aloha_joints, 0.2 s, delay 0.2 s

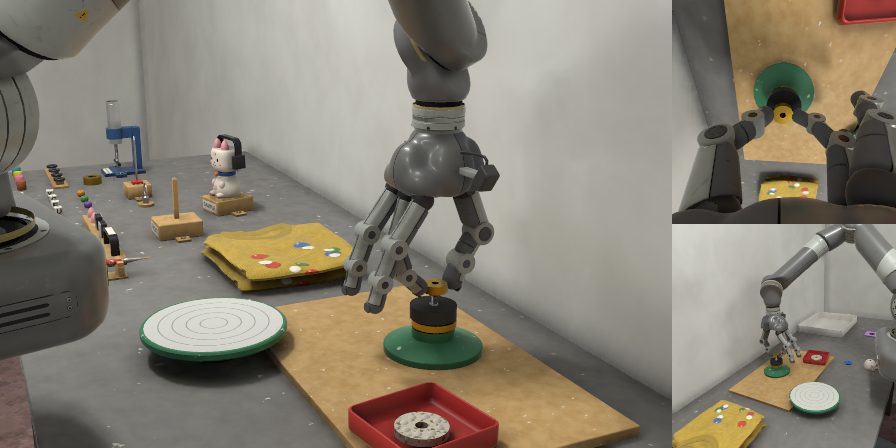R joints 52 46 59 110 -66 63 -154, 564 -63 106, 0 0 -100, -98 20 0, 24, tips 0 -26 176, 30 95 176, 0 21 178, -30 94 176. Torso joints 754. Camera -114 -771 453, 58 77 -28, 80 -60 -1
[0.912, 0.796, 1.021, 1.928, -1.153, 1.094, -2.694, 0.15, 0.000, -0.026, 0.176, 0.030, 0.095, 0.176, 0.000, 0.021, 0.178, -0.030, 0.094, 0.176, 0.754]

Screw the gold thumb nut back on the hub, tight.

[0.905, 0.806, 1.011, 1.931, -1.161, 1.081, -2.681, 0.06, 0.000, -0.016, 0.172, 0.030, 0.095, 0.176, 0.000, 0.006, 0.172, -0.030, 0.094, 0.176, 0.754]
